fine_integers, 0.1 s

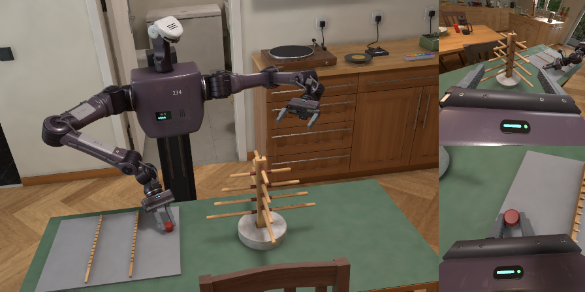R 522 -83 791, 67 24 -70, 33 -94 0, 30. L 430 428 1080, 70 -68 -23, -69 -72 0, 110. Base. Camera 1688 -64 1732, -87 14 -48, 20 98 -7
52208,-8280,79085,-27366,-4685,-11548,3016,43008,42799,107995,19971,-8024,15805,11000,0,0,0

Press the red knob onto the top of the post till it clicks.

52284,-8108,82118,-27356,-4680,-11563,48,42984,42801,108006,19972,-8029,15808,11000,0,0,1
